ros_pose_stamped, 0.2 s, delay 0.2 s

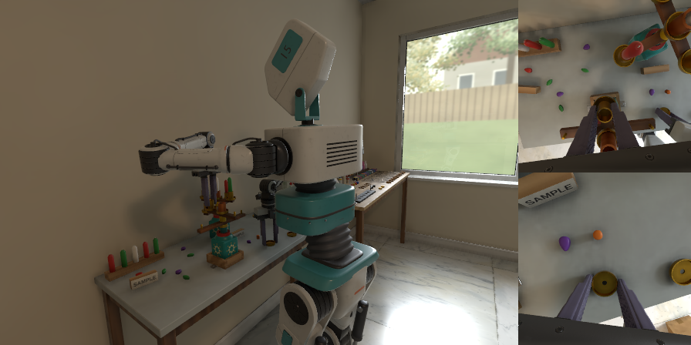R 337 -44 15, 0 0 -100, -30 -95 0, 47. L 426 198 236, 0 0 -100, 18 -98 0, 26. Base. Camera -534 737 528, 75 -64 -16, -65 -76 -4
right_pose: {position: {x: 0.3368, y: -0.0443, z: 0.0150}, orientation: {x: -0.988, y: 0.154, z: 0.000, w: 0.002}}
right_gripper: {position: 0.0471}
left_pose: {position: {x: 0.4260, y: 0.1980, z: 0.2363}, orientation: {x: 0.996, y: 0.092, z: 0.001, w: 0.001}}
left_gripper: {position: 0.0262}
base: {forward: 0.0000, left: 0.0000, turn_left: 0.000}

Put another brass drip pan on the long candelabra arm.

right_pose: {position: {x: 0.3369, y: -0.0444, z: 0.0152}, orientation: {x: -0.988, y: 0.154, z: 0.000, w: 0.002}}
right_gripper: {position: 0.0372}
left_pose: {position: {x: 0.4260, y: 0.1979, z: 0.2363}, orientation: {x: 0.996, y: 0.094, z: 0.001, w: 0.001}}
left_gripper: {position: 0.0412}
base: {forward: 0.0000, left: 0.0001, turn_left: 0.000}
